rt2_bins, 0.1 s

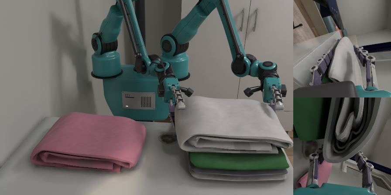R 608 217 96, 94 25 -22, 19 13 97, 75. L 581 533 95, 97 -8 -23, 22 -9 97, 77. Camera 1425 221 568, -89 -12 -45, -12 99 -2

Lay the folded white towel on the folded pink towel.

0 132 129 143 128 128 128 111 132 129 144 128 128 128 107
